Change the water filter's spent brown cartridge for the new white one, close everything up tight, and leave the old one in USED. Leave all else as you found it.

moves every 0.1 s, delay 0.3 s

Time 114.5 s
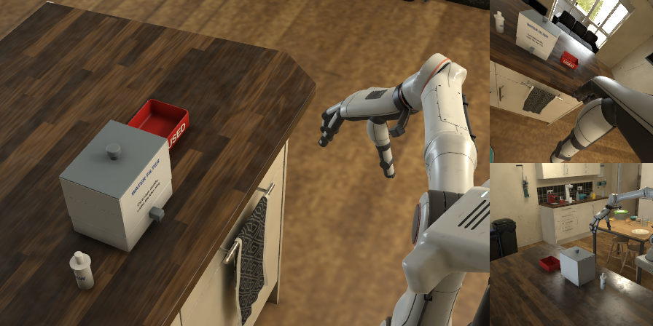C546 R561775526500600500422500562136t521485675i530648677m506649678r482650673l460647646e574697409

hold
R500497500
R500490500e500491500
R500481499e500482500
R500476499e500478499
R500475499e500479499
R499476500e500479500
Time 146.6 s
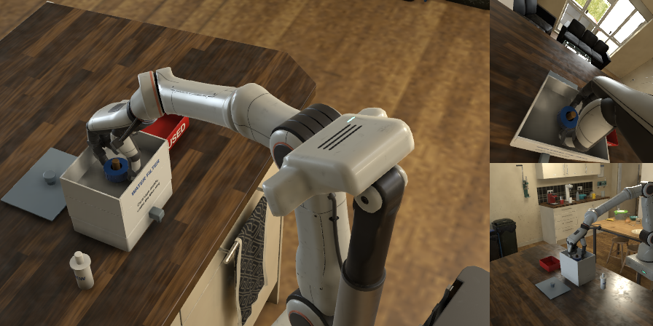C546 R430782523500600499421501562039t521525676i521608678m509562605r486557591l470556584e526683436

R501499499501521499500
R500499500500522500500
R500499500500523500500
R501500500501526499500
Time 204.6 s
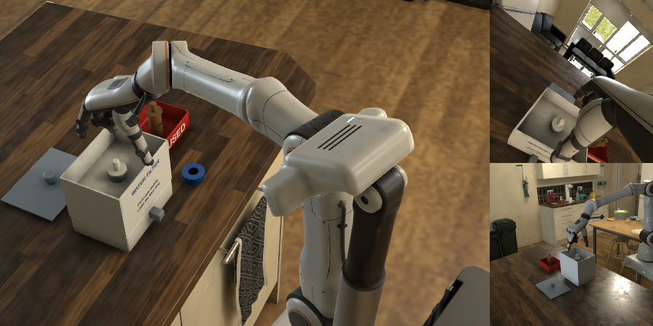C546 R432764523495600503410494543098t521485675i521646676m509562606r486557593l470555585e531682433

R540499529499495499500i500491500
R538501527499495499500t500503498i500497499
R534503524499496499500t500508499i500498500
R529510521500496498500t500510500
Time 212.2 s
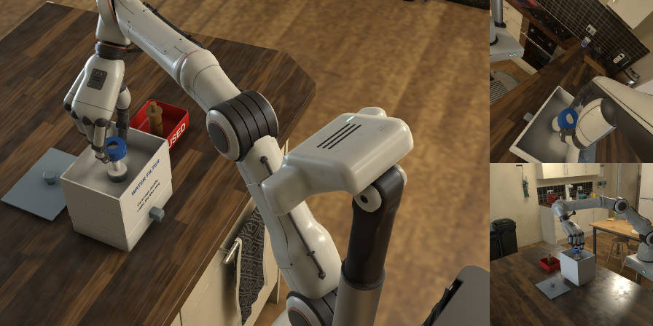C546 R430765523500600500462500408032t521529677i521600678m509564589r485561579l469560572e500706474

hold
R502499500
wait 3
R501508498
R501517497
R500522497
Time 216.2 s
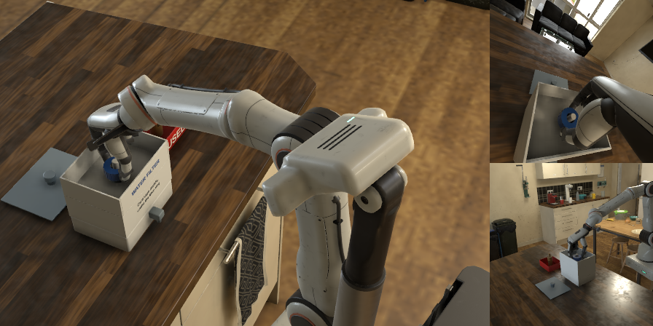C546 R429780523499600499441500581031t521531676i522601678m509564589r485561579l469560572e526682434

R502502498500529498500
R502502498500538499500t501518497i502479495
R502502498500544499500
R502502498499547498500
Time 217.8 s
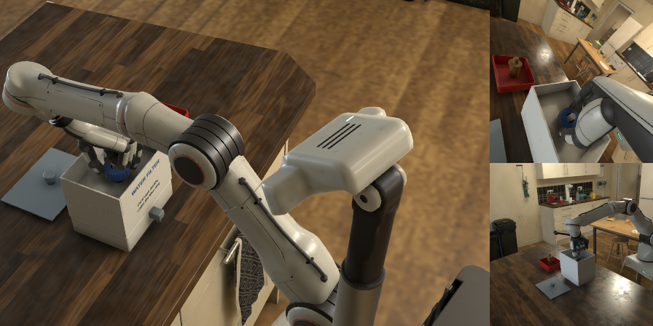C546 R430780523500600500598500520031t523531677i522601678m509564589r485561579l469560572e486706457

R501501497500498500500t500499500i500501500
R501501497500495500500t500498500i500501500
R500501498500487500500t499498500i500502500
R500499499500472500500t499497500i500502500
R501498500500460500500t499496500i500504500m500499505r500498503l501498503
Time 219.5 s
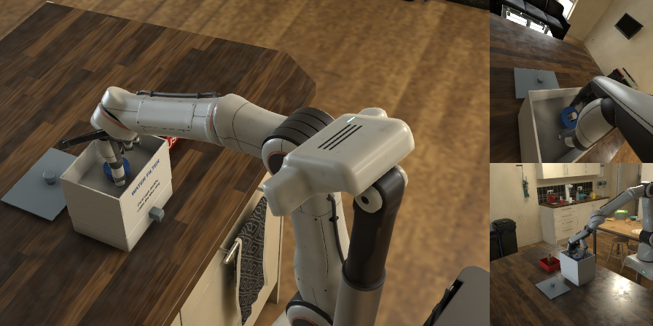C546 R430781522502600500462501593039t521525677i522608678m509562605r486558592l469556583e523683435

R502498501500480501500
R501498501500480501500
R501498501500480501500
R501499501499480501500
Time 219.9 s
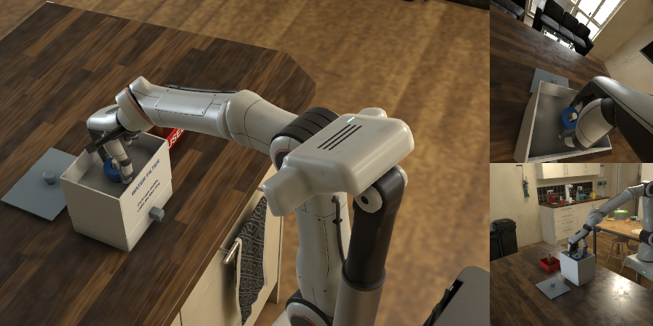C546 R430781522501600500435501576039t521525677i522608678m509562605r486558594l470556585e526682434

R501499501499480501500
R501499501499479501500
R501499501499477501500
R501499500499475501500
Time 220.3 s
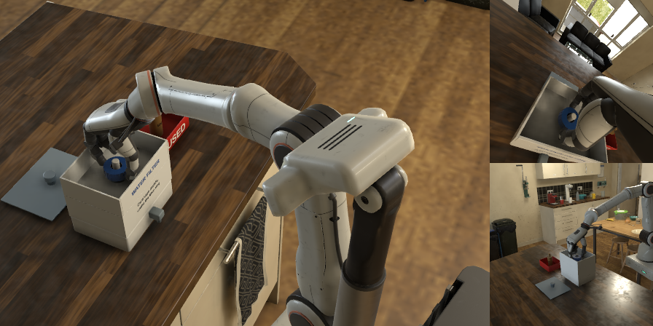C546 R430781522501600500415501552039t521525677i522608678m509562605r486558594l470556585e526683437

R501499500499473501500
R501499500499470500500
R501499501499464500500
R501499501499460500500
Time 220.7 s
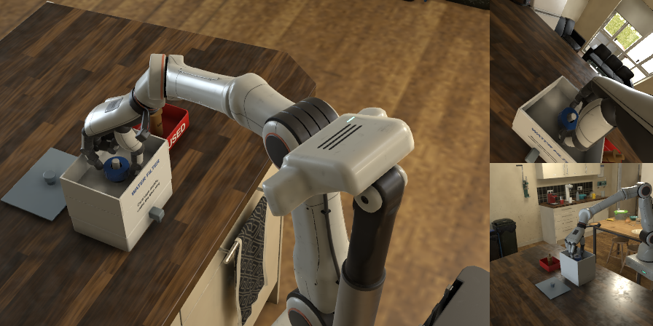C546 R429780522500600501402500518039t521525677i522608678m509562605r486558594l470556585e523684442

R501500500498458500500
R501500500498455500500t500501500i500499500
R501500500498454499500t500504499i500496499l500500499
R501499500498456499500t500502500i500498500l500499500
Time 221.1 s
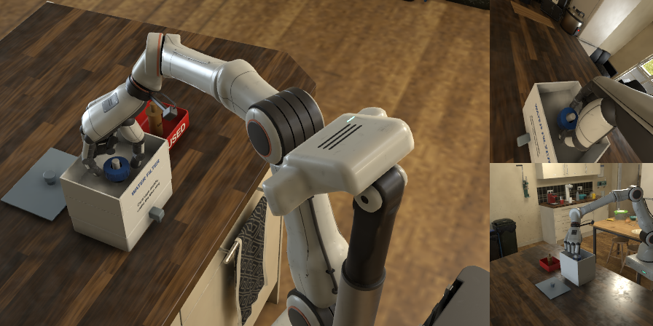C546 R430780523500600502407501464039t521525677i522608678m509562605r486558594l470556585e517689454

R501500499498461498500t500503500i500497500
R501500499498477498500t500504500i500496500
Rt500505500i500495500
R501499499499504499500t500502500i500498500l500501500
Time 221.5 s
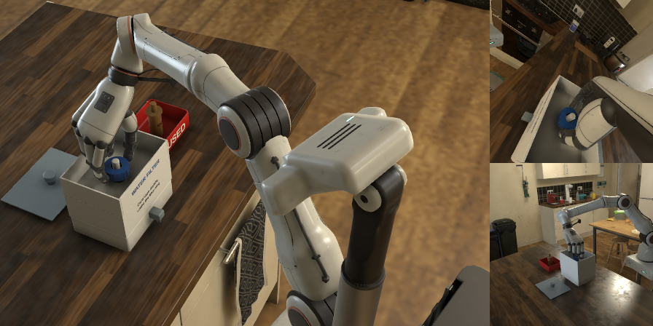C546 R430780523498600501450500414035t522528676i522605678m509562605r486557594l470555585e505701469

R501499499499513499500t500509499i500491499m500500497r500500497l501501498
R501499499500526500500t501517497i501484497m500499495r500500496l501501496
R501499500500537500500t502520496i502481496r500500496
R501499499501544501500t502520496i502483496m500500495r500500496l501501496
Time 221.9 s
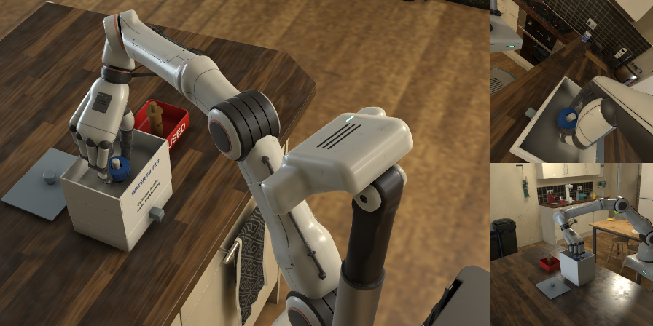C546 R430780523500600500457500410033t521529677i522603678m509562605r486557594l469555585e501706473

R501499499501547501500t503522495i502480495m500500495r500500496l501501496
R501498499502547501500t503522496r500500496
R501499499502542501500m500500496r500501496l500501497
R501498499502539501500m500500496r500501496l500501497
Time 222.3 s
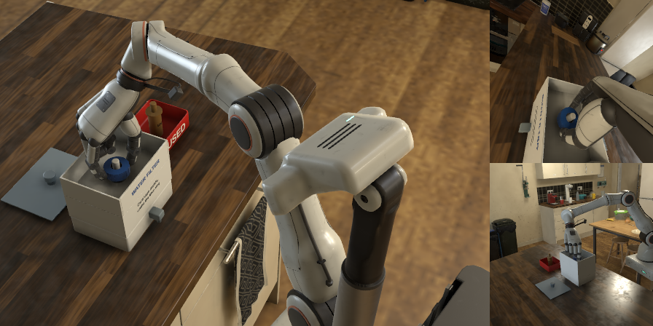C546 R430781523501600499415501447030t521530676i522601678m509561599r486557589l470556580e510696464

R501498499502534501500
R501498499502528501500m500501496r499501496l500501497
R501498499502525501500
R501498498502524500500
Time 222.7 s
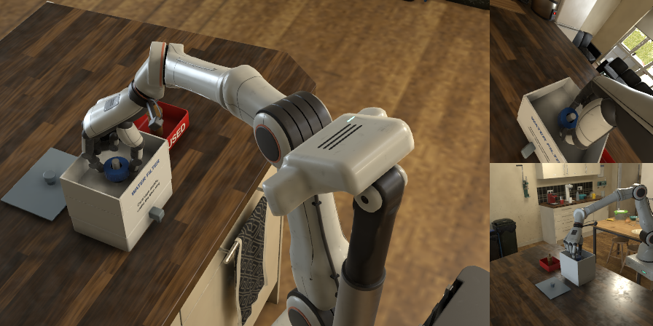C546 R429781523501600498400501507030t521530677i521601678m509561593r486558584l470558576e520686449

R501498498502524500500m500502498r500502498l500501499
R501498499501522500500
R501498499501521500500
R500498499501520500500
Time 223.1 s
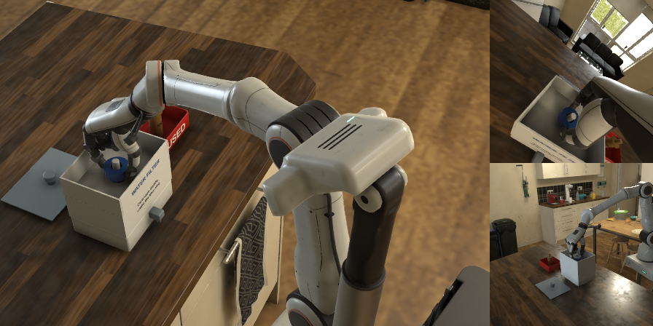C546 R430781523500600499410501544030t521531677i521601678m509563590r486559581l469559573e524683440

R501498498501520500500
R501499498501520499500
R500499498501521499500
R500499499501522499500
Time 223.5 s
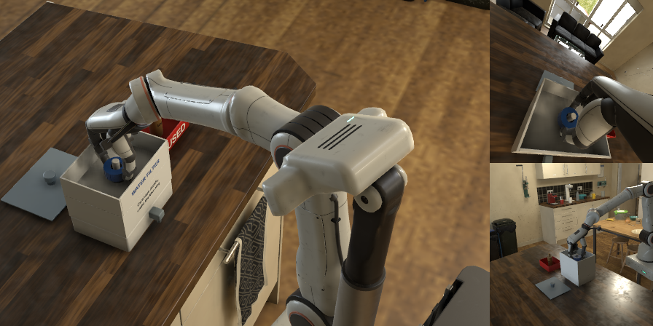C546 R430781523500600499428501570031t520531677i521602678m509564589r486560580l469560573e526683436

R501499499501523500500
R501499498501523500500
R501499498500527499500
R500499499500536498500
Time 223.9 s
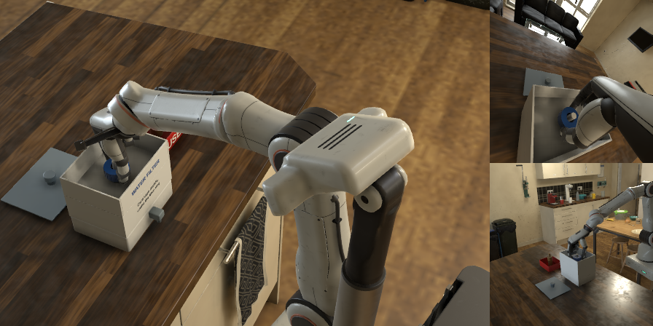C546 R430781523500600499455501589030t520532677i521602678m509564589r486560580l469560573e525682434

R500499499501544498500
R501499499501547499500
R501499499500548499500
R501499499500547498500
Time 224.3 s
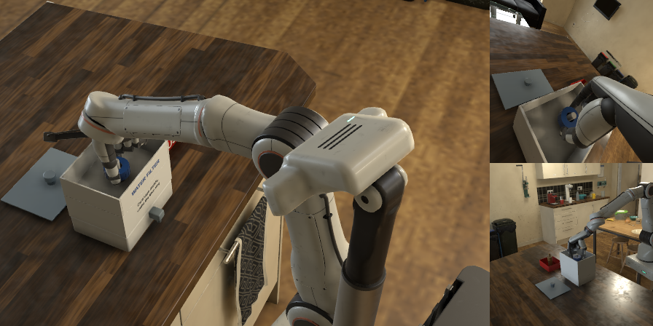C546 R430781523499600499501501600030t521532677i521603678m509564589r486560580l469560573e519684436

R501499499500547498500
R501499499499547499500
R502499499499544499500t500519496r499501499
R501500499499539499500
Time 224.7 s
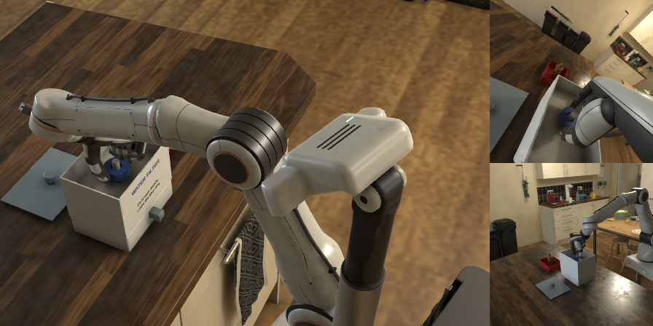C546 R430781523499600501567500574030t522532677i521603678m509564589r486560580l469560573e502691444

R501500499499523499500
R501499499499508499500
hold
hold
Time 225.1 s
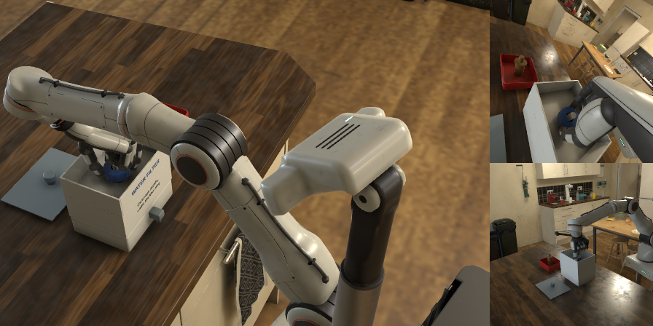C546 R430781523499600500597500522030t522532677i521603678m509564589r485561579l469560573e487704455

R502499498500499500500t500514497i502484497
R502499498500498500500t500504499i501495499
R502499498500495500500t500499500i500501500
R501499499500490500500i500502500
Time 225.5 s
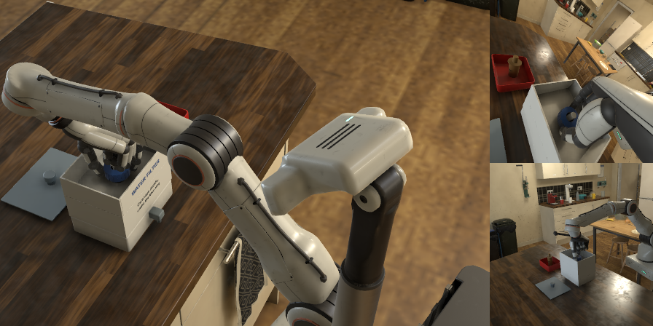C546 R430781523500600500598500520030t522532677i521603678m509564589r485561579l469560573e485706457

R501499499500476500500t499499500i500502500
R501499499500462499500t499498500i500502500
R502498499500454500500t499494500i500504500m500499503r500499502l500499502
R501498499500452501500t499495500i500503500m500498509r500498506l501497504
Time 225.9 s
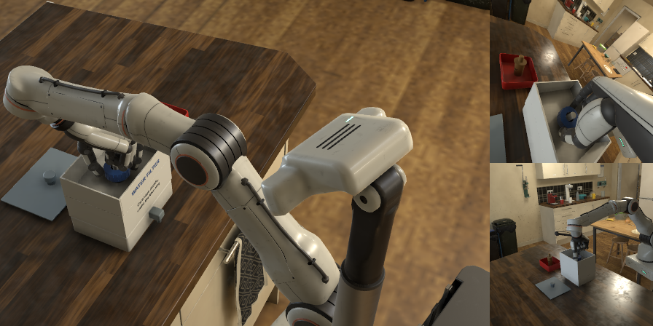C546 R430781523500600500596501527033t523530677i521604678m509564589r485561579l469560573e487704455

R501498499500453501500i500501500m500497511r500498505l501497508
R501499499501453501500m500498510r500498509l501499504
R501499499501454502500m500500507r500500506l500500502
R501498498500456502500t500501500m500501505r500500505l501500502
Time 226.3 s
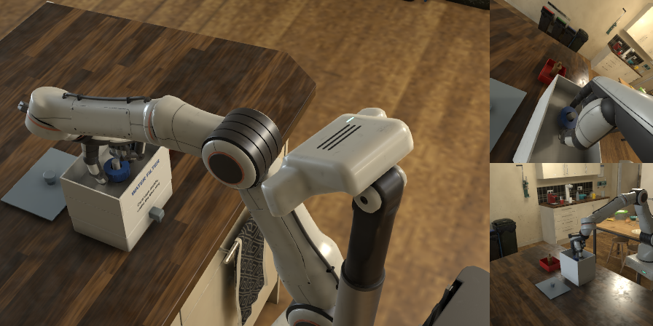C546 R430781523501600499555500584039t521525677i521608678m509562595r486559583l469558575e500692445

R501497499500460502500r500500503
R501498499501463502500r500500503l501500502
R501499500501471502500m500500501r500499502l500500502
R501498500500476502500r500499502l500500502
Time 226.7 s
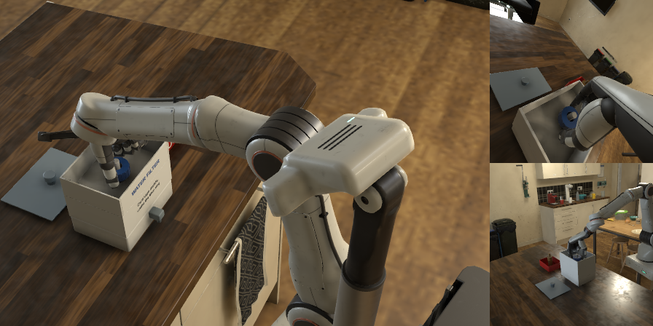C546 R430781522502600499491501600039t521525677i521608678m509562604r486558590l469557580e517684437

R501498500500479502500l500500502
R502499500500479501500l501499502
R502499500500479501500
R501498501500480501500
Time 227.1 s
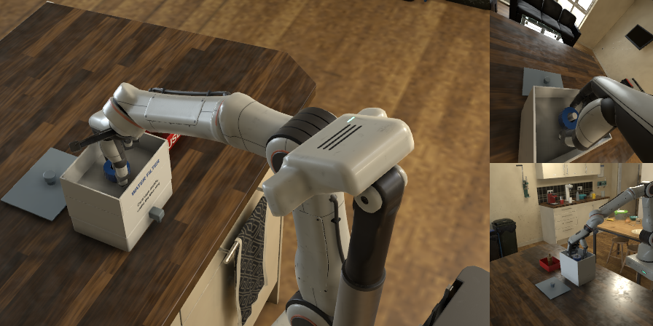C546 R429781522501600499450501587038t521525677i521608678m509562605r486557593l469557583e524683435

R501499501500480501500
R501499501500480501500
R501499500500480501500
R501499500500480501500
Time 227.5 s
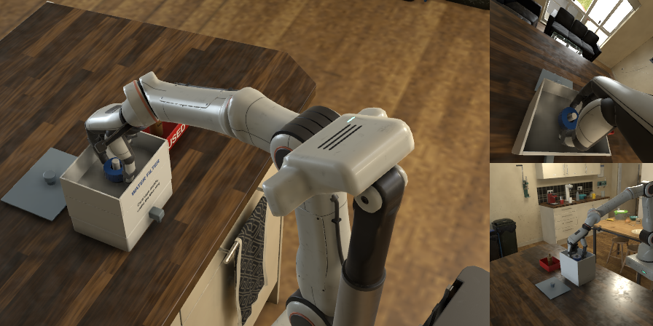C546 R430781522501600500429501570038t521525677i521608678m509562605r486557594l470556584e526683435

R501499500500479501500
R501500501499476501500
R501500501499473501500
R502500501499472501500
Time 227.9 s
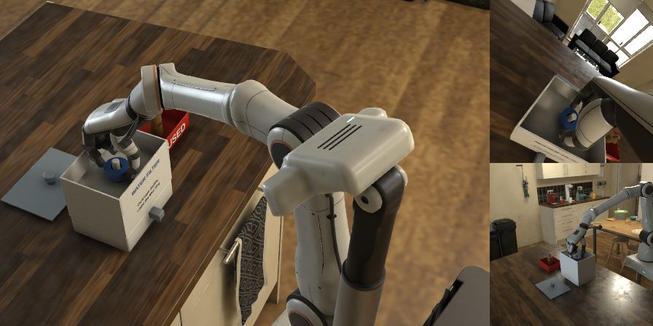C546 R429781522501600501409501542038t521525677i521608678m509562605r486557594l470556584e525683438

R502499500499467501500
R501500500499462500500
R501500500499459500500
R501500500499456500500
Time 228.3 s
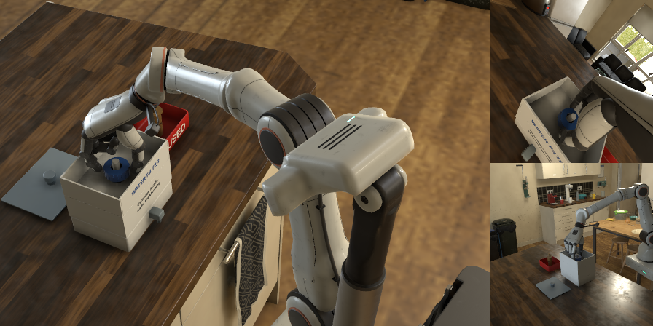C546 R429781522500600501400500501038t521525677i521608678m509562605r486557594l470556584e521685446

R502500500499454500500t500501500
R502501500498454499500t500506499i500495499m500500499r500500499
R501501500498457498500t500502500i500497500m499500500r500501500
R500501500499469499500t500505500i500495500r500501500
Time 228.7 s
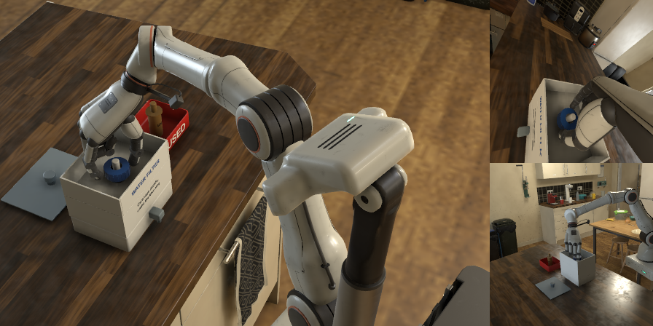C546 R430780523499600502419500441038t521525677i521608678m509562605r486557594l470556584e513693460

R500500499499485499500t500499500m500500501r500500501
R501499499499498498500i500496500
R501500499499507499500t500503500i500498500
R501500499500520500500t501511499i501492499m500500497r500500497l501500498
